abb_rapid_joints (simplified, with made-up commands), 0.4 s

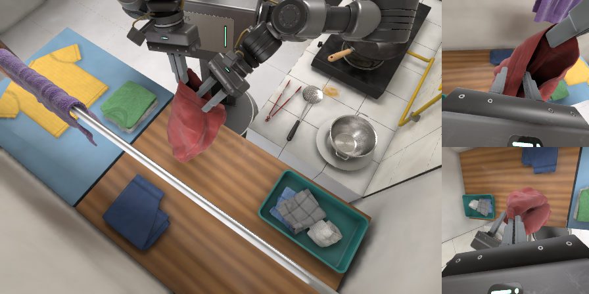R joints 155 -3 -107 74 -70 49 8, 477 43 1226, 35 18 -92, -16 -95 -25, 2. L joints 140 42 -99 131 -46 -4 -32, 485 90 1147, 62 -60 -51, -70 -72 0, 34. Torso joints 576. Base. Camera 841 224 1751, -37 -9 -93, -22 98 -1
T_ROB_R: MoveAbsJ [154.9,-3.4,-107.3,74.1,-70.0,49.5,7.9], v10, fine, tool0;
T_ROB_R: g_MoveTo 2.0;
T_ROB_L: MoveAbsJ [140.5,41.9,-99.2,130.6,-46.1,-3.6,-31.6], v10, fine, tool0;
T_ROB_L: g_MoveTo 34.0;
Set_torso [575.8];
Set_base [0.0,0.0,0.0];

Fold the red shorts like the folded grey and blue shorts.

T_ROB_R: MoveAbsJ [154.9,-3.4,-107.3,74.1,-70.0,49.4,7.9], v10, fine, tool0;
T_ROB_R: g_MoveTo 0.0;
T_ROB_L: MoveAbsJ [144.3,35.8,-101.2,134.0,-53.7,-11.1,-21.5], v80, fine, tool0;
Set_base [0.1,0.0,0.0];
